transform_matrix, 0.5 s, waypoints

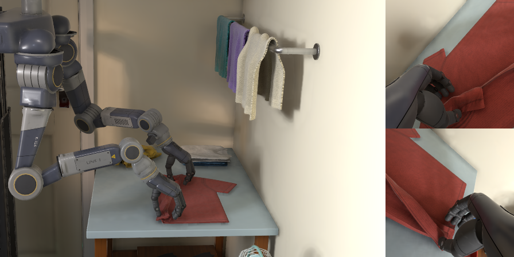R 443 -205 26, 0 0 -100, 100 -1 0, 32, tips 15 23 125, 21 70 125, 4 70 125, -12 69 121, -27 71 109. L 505 56 25, 0 0 -100, -96 27 0, 33, tips 15 -22 125, 21 -70 125, 4 -69 126, -13 -69 122, -28 -71 110. Base. Camera 312 -1672 740, 13 95 -29, 99 -12 5
right matrix: 0.006 1.000 -0.003 0.443 1.000 -0.006 0.003 -0.205 0.003 -0.003 -1.000 0.026; gripper: 0.032; thumb: 0.015 0.023 0.125; index: 0.021 0.070 0.125; middle: 0.004 0.070 0.125; ring: -0.012 0.069 0.121; little: -0.027 0.071 0.109
left matrix: -0.265 -0.964 -0.003 0.505 -0.964 0.265 0.002 0.056 -0.001 0.004 -1.000 0.025; gripper: 0.033; thumb: 0.015 -0.022 0.125; index: 0.021 -0.070 0.125; middle: 0.004 -0.069 0.126; ring: -0.013 -0.069 0.122; little: -0.028 -0.071 0.110
base: 0.000 0.000 0.000

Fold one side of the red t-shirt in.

right matrix: 0.006 1.000 -0.002 0.514 1.000 -0.006 0.002 -0.204 0.002 -0.002 -1.000 0.034; gripper: 0.031; thumb: 0.014 0.025 0.124; index: 0.021 0.070 0.126; middle: 0.004 0.069 0.125; ring: -0.012 0.070 0.121
left matrix: -0.266 -0.964 -0.001 0.589 -0.964 0.266 0.000 0.039 0.001 0.001 -1.000 0.034; gripper: 0.031; thumb: 0.015 -0.024 0.125; index: 0.021 -0.070 0.126; middle: 0.004 -0.069 0.125; ring: -0.013 -0.070 0.122
